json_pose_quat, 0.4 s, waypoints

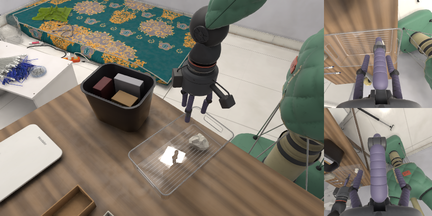R 563 11 300, 0 0 -100, 0 -100 0, 102. L 424 364 134, 0 0 -100, 1 -100 0, 52. Camera 331 789 600, 27 -62 -74, -90 -43 4
{"right": {"position": [0.563, 0.011, 0.300], "rotation": [0.001, 1.000, 0.000, -0.001], "gripper": 0.102}, "left": {"position": [0.424, 0.364, 0.134], "rotation": [0.001, -1.000, -0.005, -0.002], "gripper": 0.052}}

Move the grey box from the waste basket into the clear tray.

{"right": {"rotation": [0.000, 1.000, 0.000, -0.001]}, "left": {"position": [0.587, 0.338, 0.191], "rotation": [0.001, -1.000, -0.019, 0.001]}}
